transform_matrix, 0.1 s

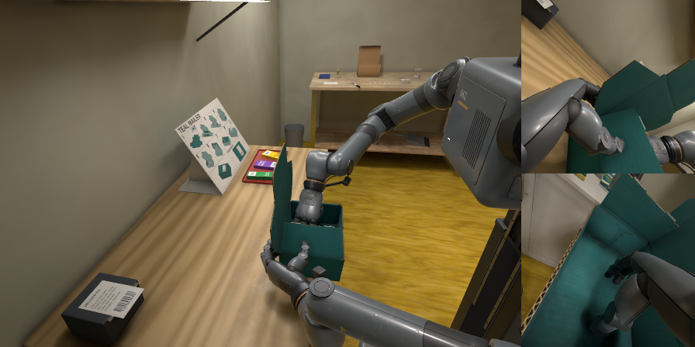R 449 -18 898, 2 1 -100, 23 97 1, 76, tips 17 -1 123, 28 92 125, 6 90 124, -17 93 121. L 495 134 986, -5 -100 -1, -99 4 15, 60, tips 17 -9 124, 27 -85 125, 6 -85 125, -16 -86 121. Base. Camera 417 685 1506, 22 -85 -49, -97 -22 -4
right matrix: -0.973 0.228 0.021 0.449 0.228 0.974 0.007 -0.018 -0.019 0.011 -1.000 0.898; gripper: 0.076; thumb: 0.017 -0.001 0.123; index: 0.028 0.092 0.125; middle: 0.006 0.090 0.124; ring: -0.017 0.093 0.121
left matrix: 0.149 -0.988 -0.047 0.495 -0.021 0.045 -0.999 0.134 0.989 0.150 -0.014 0.986; gripper: 0.060; thumb: 0.017 -0.009 0.124; index: 0.027 -0.085 0.125; middle: 0.006 -0.085 0.125; ring: -0.016 -0.086 0.121
base: 0.000 0.000 0.000

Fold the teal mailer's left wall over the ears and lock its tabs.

right matrix: -0.973 0.231 0.010 0.448 0.231 0.973 -0.009 -0.023 -0.012 -0.007 -1.000 0.881; gripper: 0.074; thumb: 0.017 0.001 0.124; middle: 0.006 0.092 0.125
left matrix: 0.140 -0.990 0.014 0.493 0.005 -0.013 -1.000 0.116 0.990 0.140 0.003 0.972; gripper: 0.059; thumb: 0.018 -0.009 0.124; ring: -0.016 -0.084 0.121
